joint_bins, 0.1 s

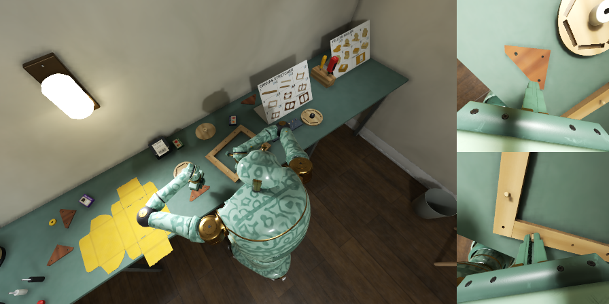R joints 88 30 -87 126 -142 115 13, 382 -85 826, 0 0 -100, 68 -73 0, 6. L joints 98 50 -91 128 -130 108 86, 415 189 855, 0 0 -100, 68 -74 -1, 0. Torso joints 220. Base. Camera -107 198 1999, 47 -21 -86, -53 -84 -9

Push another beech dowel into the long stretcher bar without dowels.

127 128 127 128 127 127 128 0 128 128 128 128 128 128 128 0 128 128 128 128
